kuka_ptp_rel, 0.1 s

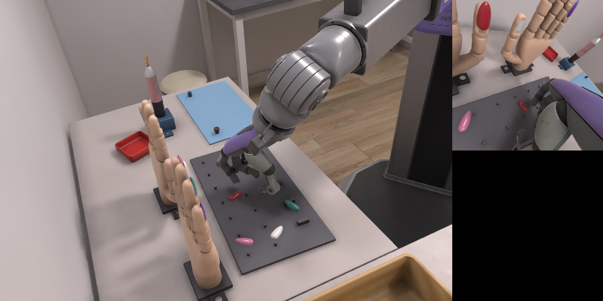R joints 14 83 182 -28 -78 90, 706 -237 836, 8 14 -99, -13 -98 -15, 25, tips 16 17 107, 16 78 106, 6 36 87, -8 32 78, -18 32 70. Torso joints 630. Base. Camera 1126 35 1312, -64 -47 -61, -52 85 -11

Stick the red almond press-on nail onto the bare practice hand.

PTP_REL {A1 0.10, A2 -0.53, A3 -5.1, A4 -1.45, A5 1.26, A6 3.71}
GRIP(11.8)
SET_thumb({thumb_x 0.1, thumb_y 3.0, thumb_z -0.3})
SET_index({index_x 0.3, index_y -3.1, index_z 0.1})
